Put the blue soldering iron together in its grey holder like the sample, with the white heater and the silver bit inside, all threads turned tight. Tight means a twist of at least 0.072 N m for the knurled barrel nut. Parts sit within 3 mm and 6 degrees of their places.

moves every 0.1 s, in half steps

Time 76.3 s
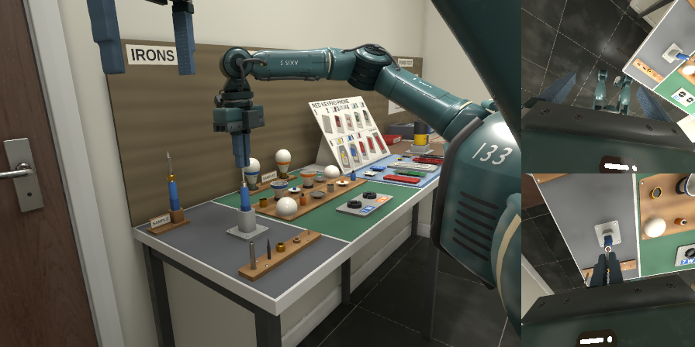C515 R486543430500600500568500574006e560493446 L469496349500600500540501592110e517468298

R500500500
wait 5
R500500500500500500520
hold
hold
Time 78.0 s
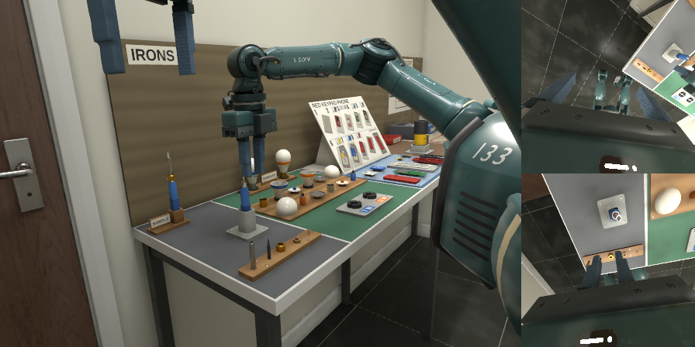C515 R493545412500600500568500573026e562490445 L469496349500600499540501592110e517468298

R502544400e468494465
R494552407e460502462
R490560416e458512463
R490564422e458516463
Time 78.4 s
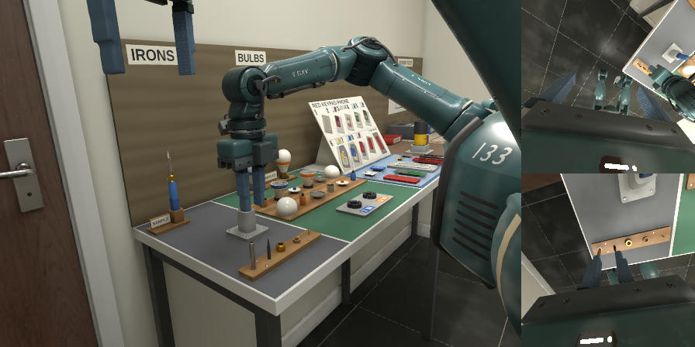C515 R492557393500600500568499573026e554490437 L469496349500600500540501592110e517468298

R492558441e463518470
R494544464e477514483
R498528481
R500516491
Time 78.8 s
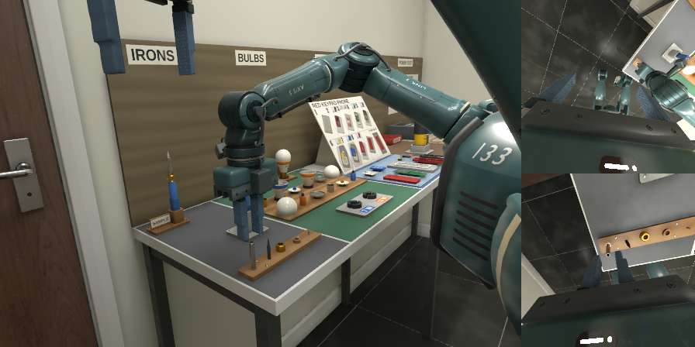C515 R491565386500600500568500573026e549493432 L469496349500600499540501592110e517468298

R501508498
R500504500
hold
hold
R499502502
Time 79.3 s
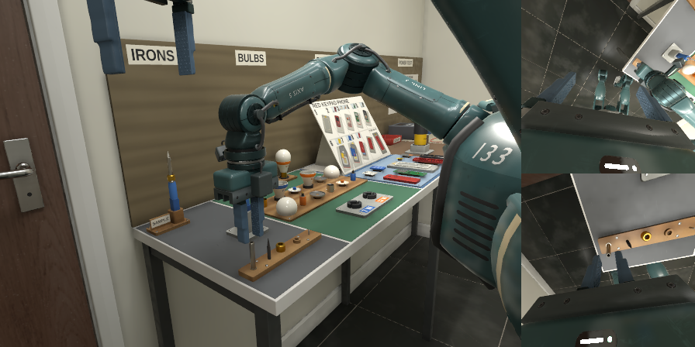C515 R491566386500600500568500574026e548493432 L469496349500600500540501592110e517468298

R499522502
R502540501
R502542501
R500528500
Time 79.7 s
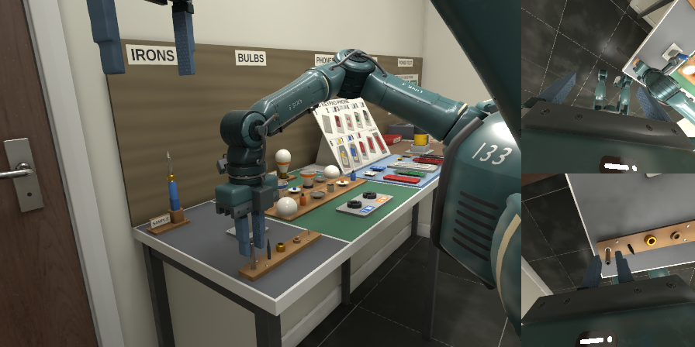C515 R491573386500600500568500573026e547496433 L469496349500600500540501592110e517468298

R500514500
hold
hold
R500500500500500500474
hold
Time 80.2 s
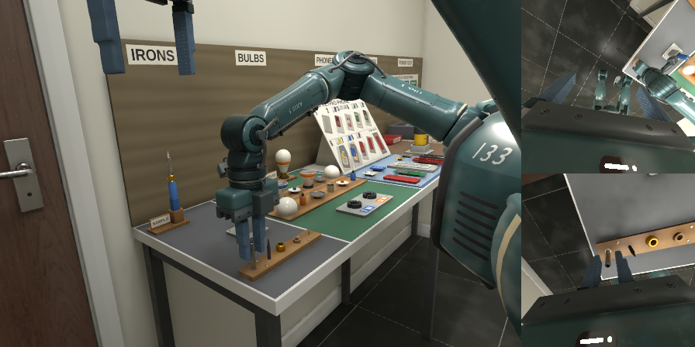C515 R491574386500600500568500574026e546497433 L469496349500600500540501592110e517468298

hold
hold
hold
hold
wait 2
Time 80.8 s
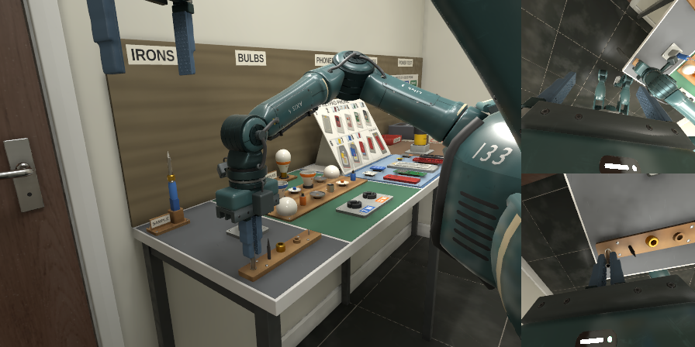C515 R491574386500600500568500574009e546497433 L469496349500600500540501592110e517468298

R500482500
R500460500
R499432502e517470497
R500414504e522464495
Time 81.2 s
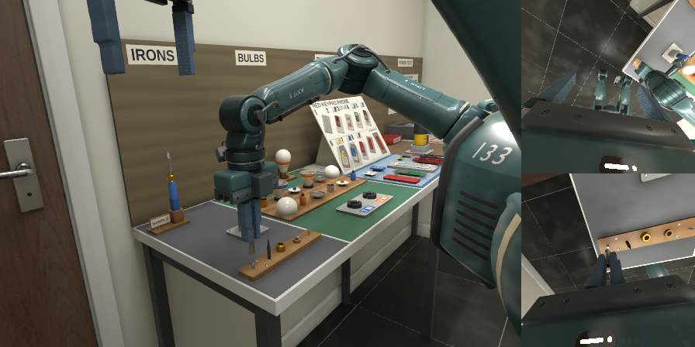C515 R491566386500600500568500574009e548494433 L469496349500600499540501592110e517468298

R498402514e525466498
R498402523e526470501
R496406538e524474505
R495412548e523480508
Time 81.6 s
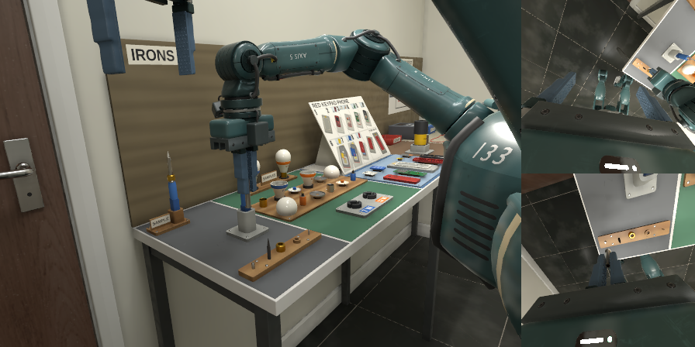C515 R490543392500600500568500574009e554487433 L469496349500600500540501592110e517468298

R495420564e524486511
R492428574e521490512
R490440584
R489452590
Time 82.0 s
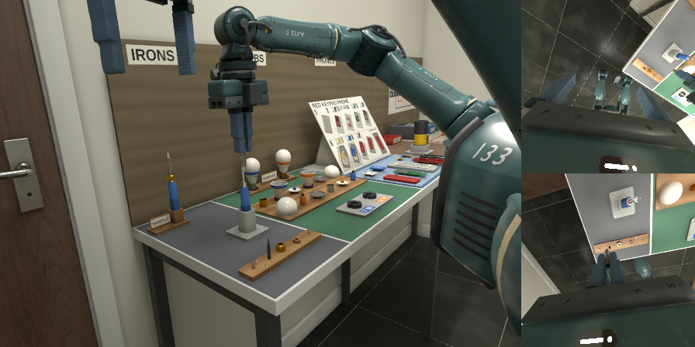C515 R489529408500600500568500574009e558485436 L469496349500600500540501592110e517468298

R490470597
R489484596
R490496579
R494502557
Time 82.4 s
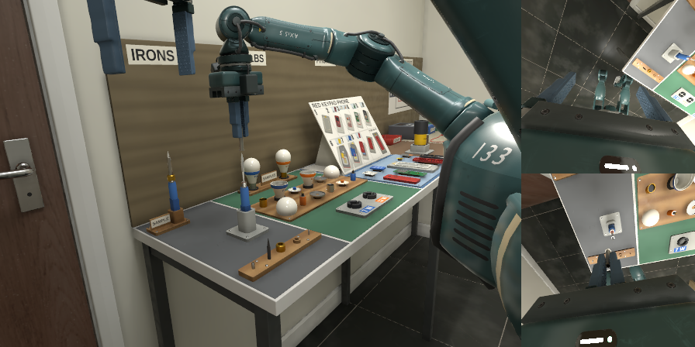C515 R487526426500600500568500574009e559488440 L469496349500600500540501592110e517468298

R497504534
R498504519500502500500
R498504510
hold
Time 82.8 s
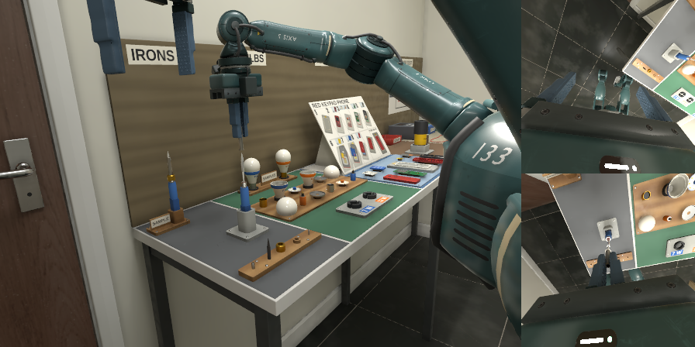C515 R486527430500600500568500573009e559489441 L469496349500600500540500592110e517468298

hold
R500500500
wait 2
R500502500
R500508500
R500512500
R500512500e504498502
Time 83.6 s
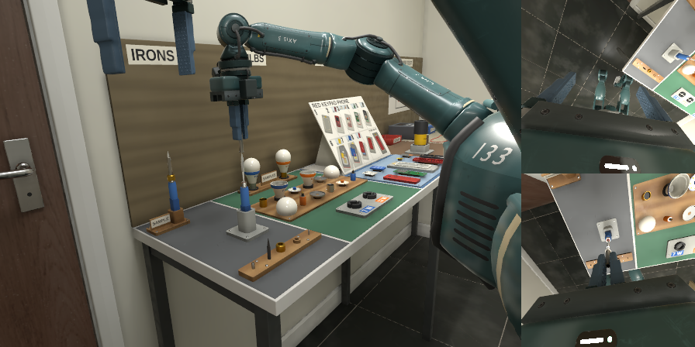C515 R486528430500600500568500573009e559490442 L469496349500600500540501592110e517468298

R500510500
R501510498
R500512500
R500512500
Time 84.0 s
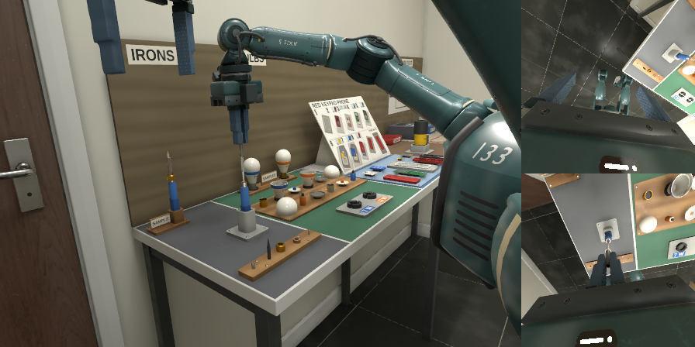C515 R486530430500600500568500573009e559490442 L469496349500600500540501592110e517468298

R500512500
R500510500
R500508500
R500506500
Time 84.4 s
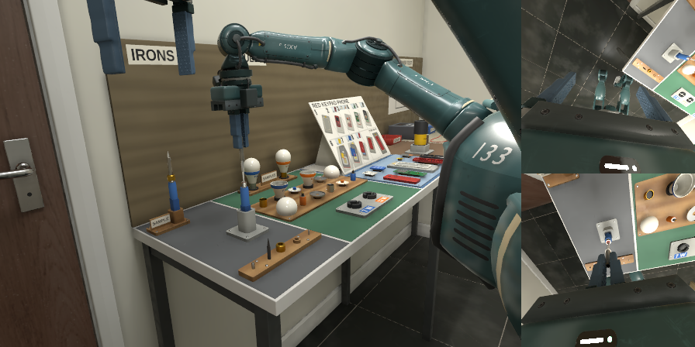C515 R486533430500600500568500573009e560490443 L469496349500600500540501592110e517468298

R500506500
R500508500
R500510500
R500510500
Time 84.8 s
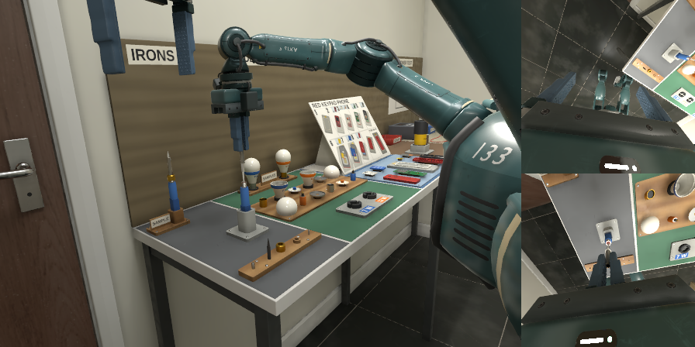C515 R486534430500600500568500573009e560491444 L469496349500600500540500592110e517468298

R500512500
R500512500
R500512500
R500512500
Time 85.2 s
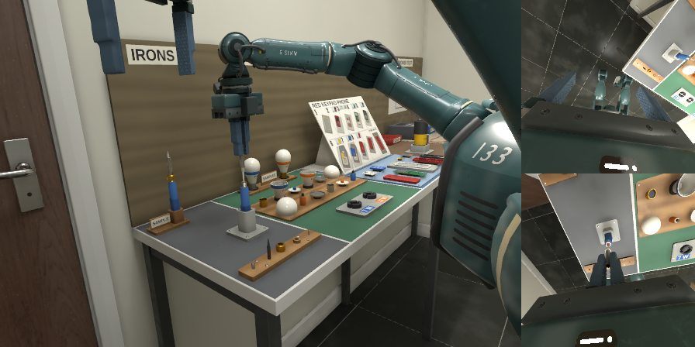C515 R486536430500600500568500573009e560492444 L469496349500600500540500592110e517468298

R500512500
R500512500
R500510500
R500510500
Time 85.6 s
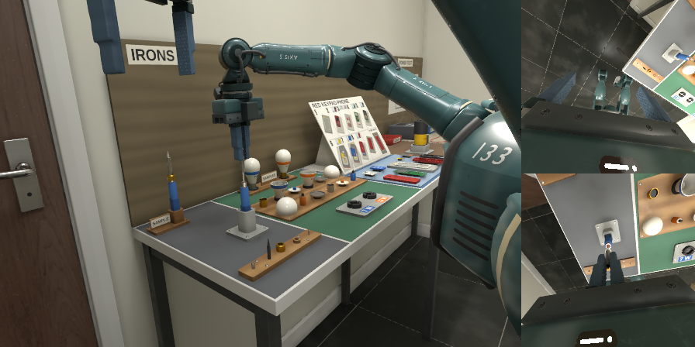C515 R486539430500600500568500573009e560493445 L469496349500600500540501592110e517468298

R500512500
R500512500
R500512500
R500512500
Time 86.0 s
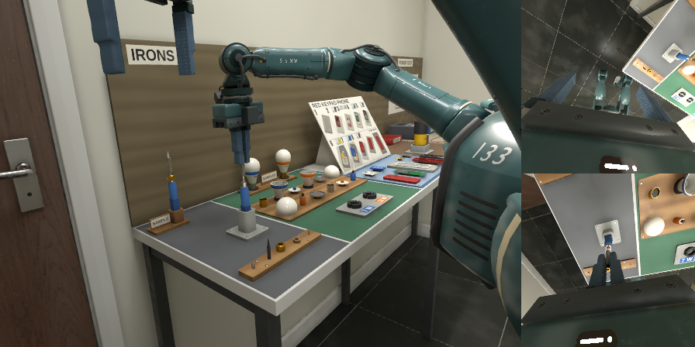C515 R486542430500600500568500573009e560494446 L469496349500600500540501592110e517468298

R500512500
R500512500
R500512500
R500510500
